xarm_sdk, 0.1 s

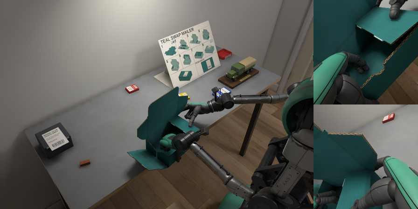R 490 64 73, 15 90 -40, 96 -23 -15, 89, tips 18 -3 125, 23 100 126, 6 102 126, -10 40 64, -21 39 58. L 453 213 16, 2 0 -100, -92 40 -2, 66, tips 15 -2 124, 24 -82 125, 6 -84 125, -9 -40 65, -22 -39 58. Base. Camera 85 840 919, 44 -61 -65, -81 -59 0
right.set_servo_cartesian([490.4, 64.2, 73.4, -158.9, -64.6, 57.1])
right.set_gripper_position(784)
right.move_thumb(18.1, -2.7, 125.3)
right.move_index(23.1, 99.8, 125.5)
right.move_middle(6.4, 102.0, 125.7)
right.move_ring(-10.1, 40.0, 64.0)
right.move_little(-21.0, 39.0, 58.0)
left.set_servo_cartesian([452.9, 212.7, 16.5, -178.9, 0.3, -113.6])
left.set_gripper_position(587)
left.move_thumb(15.0, -2.1, 124.2)
left.move_index(23.9, -82.5, 125.4)
left.move_middle(6.1, -84.2, 124.9)
left.move_ring(-9.5, -40.3, 64.9)
left.move_little(-21.6, -38.8, 58.2)
base.move(0.0, 0.0, 0.0)

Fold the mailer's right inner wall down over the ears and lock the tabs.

right.set_servo_cartesian([491.5, 67.1, 68.2, -161.3, -64.3, 58.6])
right.set_gripper_position(564)
right.move_thumb(15.7, 14.7, 126.6)
right.move_index(23.1, 91.3, 127.0)
right.move_middle(6.4, 93.8, 125.5)
right.move_ring(-10.1, 40.0, 61.1)
right.move_little(-20.3, 38.9, 55.6)
left.set_servo_cartesian([450.9, 214.6, 1.7, -181.5, 0.3, -113.6])
left.set_gripper_position(605)
left.move_thumb(14.7, -3.9, 124.4)
left.move_index(24.0, -88.4, 125.8)
left.move_middle(6.3, -86.2, 125.0)
left.move_ring(-9.5, -40.4, 65.1)
left.move_little(-21.5, -38.8, 58.2)
base.move(-0.1, 0.1, 0.0)
